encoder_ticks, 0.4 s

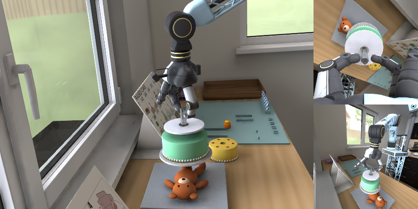R joints -47 51 -10 67 6 62 75, 701 553 1031, 4 -3 -100, 79 -61 5, 27, tips 0 -27 158, 30 121 160, 0 24 160, -30 123 159. Torso joints 557. Camera 235 1447 1398, 51 -81 -31, -86 -51 -9
1511,2626,1929,2809,2117,2753,2906,27,0,-27,158,30,121,160,0,24,160,-30,123,159,557

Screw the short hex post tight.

1577,2612,2048,2828,2028,2721,2460,27,0,-26,158,30,125,157,0,24,160,-30,124,157,557
